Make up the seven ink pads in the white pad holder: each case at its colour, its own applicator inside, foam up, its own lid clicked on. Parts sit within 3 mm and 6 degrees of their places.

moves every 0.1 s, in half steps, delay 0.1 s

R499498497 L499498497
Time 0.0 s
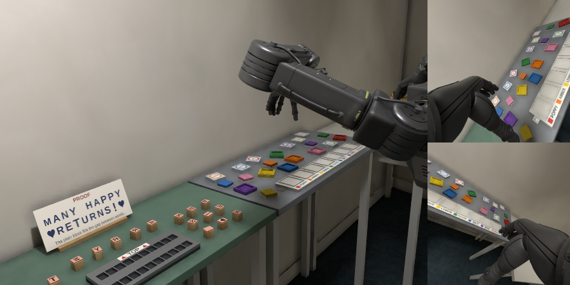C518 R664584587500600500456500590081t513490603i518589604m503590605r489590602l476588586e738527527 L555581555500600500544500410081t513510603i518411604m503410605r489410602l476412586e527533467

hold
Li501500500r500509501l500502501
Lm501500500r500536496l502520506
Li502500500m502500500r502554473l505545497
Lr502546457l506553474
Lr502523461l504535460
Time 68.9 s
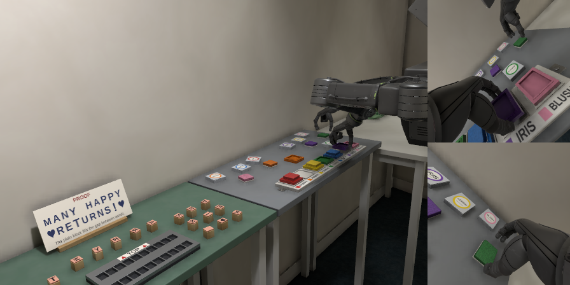C518 R627636707500600500424500565052t513507605i520571606m505572605r492534555l482533550e715577667 L629638644500600500573500431053t513494605i520428605m505429605r491465547l482465543e594569578

L499502497500494500500
hold
hold
Lt500482499r500499500
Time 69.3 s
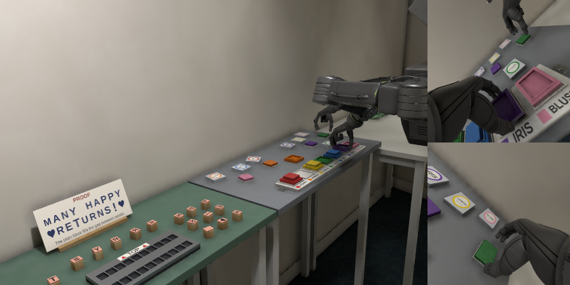C518 R627636707500600500424500565052t513507605i520571606m505572605r492534555l482533550e715577667 L629638644500600500574500433053t513494605i520428605m505429605r491465547l482465543e595569579

hold
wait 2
R497496493 L499500494
hold
hold
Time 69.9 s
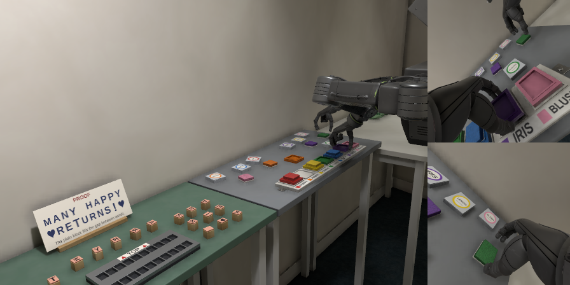C518 R627636707500600500424500565052t513507605i520571606m505572605r492534555l482533550e715577667 L629638644500600500574500433053t513494605i520429605m505429605r492464547l482465543e595569579

hold
hold
R501506498 L499500497
R501516498500502500500 L497502498500502500500
R501528498 L497508498e498516499
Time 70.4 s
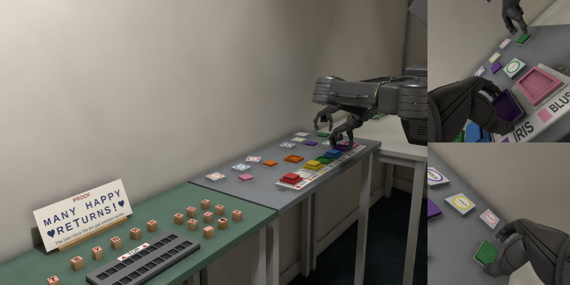C518 R627637707500600500424500565052t513507605i520571606m505572605r492534555l482533550e715577667 L629639644500600500574500433053t513494605i520429605m505429605r492464547l482465543e594569578

R499534497t500502500i500498500m500497500 L497510498e496522495
R501530498t500505500i500496500m500495500 L498510496e498520496
R502524497 Le498510496
Rt500504500i500496500m500495500 L502504497
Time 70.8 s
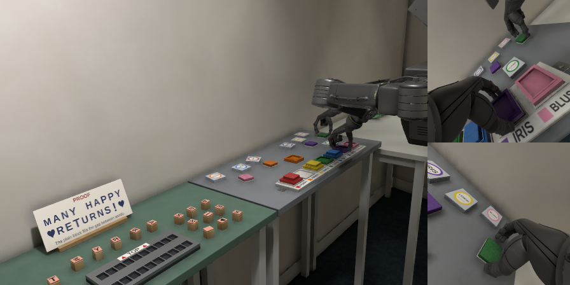C518 R627641707500600500425500566045t513510605i520568606m505568605r492534555l482533550e714579667 L629640644500600500574500433053t513494605i520429605m505429605r492464547l482465543e594571578

R501506496t500504500i500495500m500495500 L504502501t500481498i500509500m499509499
Rt500504500i500495500 L503502499
Rt500504500i500495500m501495500 L499502497
Rt500501500i500499500m501500500
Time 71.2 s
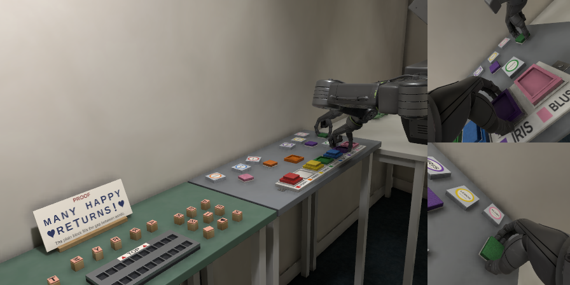C518 R627642707500600500425500566040t513512605i520564606m505564605r492534555l482533550e713579667 L629640644500600500574500433053t512494605i520429606m504429605r492464547l482465543e594572578

Rt500508499i500497499m500497499l500500499
Rt501516497i499494498m500494498r500500497l500500498
Rt501520496i499491498m499492498
Rt501518497l501500498
